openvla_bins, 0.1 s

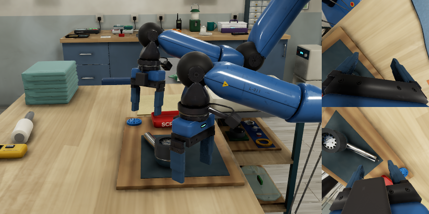R -45 6 1026, -7 97 21, -87 -16 47, 71. L 72 135 750, 1 94 34, -66 26 -70, 94. Base. Camera 473, -1 -94 -34

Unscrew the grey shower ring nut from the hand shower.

128 130 128 126 114 124 184 124 123 136 128 142 133 255 128 128 128
